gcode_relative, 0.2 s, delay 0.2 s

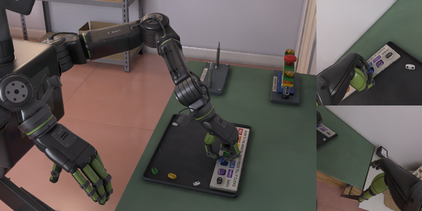R 384 -274 211, 0 0 -100, 100 0 0, 96, tips 15 -12 123, 21 106 124, 4 106 125, -13 107 122, -28 104 102. L 594 140 18, 3 1 -100, -100 5 -3, 4, tips 18 -33 107, 18 -58 108, 6 -45 64, -10 -42 57, -22 -42 52. Base. Camera 745 -843 789, -28 81 -52, 94 33 0

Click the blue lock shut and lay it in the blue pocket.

T1 G91 G1 X-0.3 Y0.0 Z0.1
T2 G91 G1 X0.9 Y-0.2 Z-2.7 A-0.3 B-0.2 C-0.1 S0.0
